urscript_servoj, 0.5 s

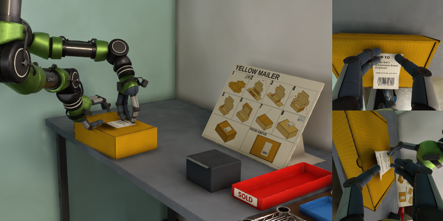R joints -39 -25 102 -5 -50 30, 405 -31 924, 88 27 -39, 42 -6 90, 32, tips 0 -25 145, 12 23 147, -12 24 147. L joints -22 15 69 40 -72 101, 514 -27 895, 0 -1 -100, -4 -100 1, 30, tips 0 25 146, 12 -22 147, -12 -23 146. Torso joints 801. Base. Camera -445 -1479 1398, 59 76 -27, 79 -61 0
servoj([-0.6732, -0.4329, 1.7827, -0.0799, -0.8644, 0.5297]) # right
rq_move(191) # right
set_thumb([0.000, -0.025, 0.145]) # right
set_index([0.012, 0.023, 0.147]) # right
set_middle([-0.012, 0.024, 0.147]) # right
servoj([-0.3817, 0.2654, 1.1964, 0.6941, -1.2635, 1.7650]) # left
rq_move(194) # left
set_thumb([0.000, 0.025, 0.146]) # left
set_index([0.012, -0.022, 0.147]) # left
set_middle([-0.012, -0.023, 0.146]) # left
set_torso([0.801])
set_base([0.000, 0.000, 0.0000])

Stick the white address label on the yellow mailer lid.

servoj([-0.7202, -0.4614, 1.7959, -0.1095, -0.8546, 0.5921]) # right
set_index([0.012, 0.024, 0.146]) # right
servoj([-0.3799, 0.2685, 1.1689, 0.6904, -1.2486, 1.7523]) # left
rq_move(201) # left
set_thumb([0.000, 0.021, 0.146]) # left
set_middle([-0.012, -0.023, 0.147]) # left
set_base([0.000, 0.000, 0.0001])
